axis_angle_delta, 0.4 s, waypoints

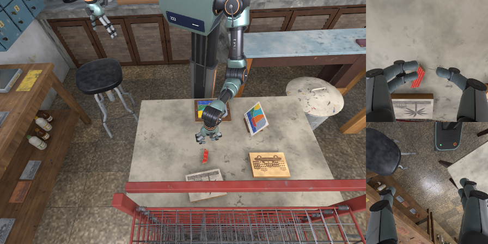R 368 -364 425, 0 0 -100, 0 100 0, 126, tips 0 -75 146, 12 74 147, -12 74 147. L 485 353 63, 0 0 -100, -64 77 0, 32, tips 0 25 129, 12 -24 130, -12 -24 131. Base. Camera 945 533 968, -45 -33 -83, -53 84 -5

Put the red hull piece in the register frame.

right position: 0.0 0.0 0.0
left position: 6.5 2.5 -0.8; rotation: 0.00 -0.01 -1.00 18.6; gripper: 3.1; thumb: 0.0 0.0 0.0; index: 0.0 0.0 0.0; middle: 0.0 0.0 0.0
base: 0.0 0.0 0.0
